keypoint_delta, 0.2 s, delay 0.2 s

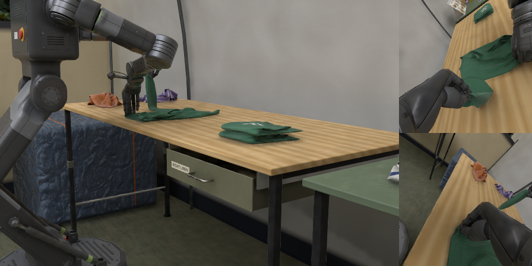R -312 258 1953, -3 100 5, -37 -6 93, 0, tips 13 45 123, 22 49 125, 2 51 126, -13 47 122, -27 49 110. L -234 113 2195, -1 100 0, -86 -1 51, 0, tips 14 -42 124, 22 -54 126, 3 -52 125, -12 -47 122, -28 -49 109. Base. Camera 1062, 0 18 98, 100 0 0

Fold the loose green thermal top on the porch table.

R502498494497499506497498506t508538475i496475486m503487492r500501500l500500500 L531470482501499501500499500t507458473i497525487m502512493r500500500l500500500 B500500500
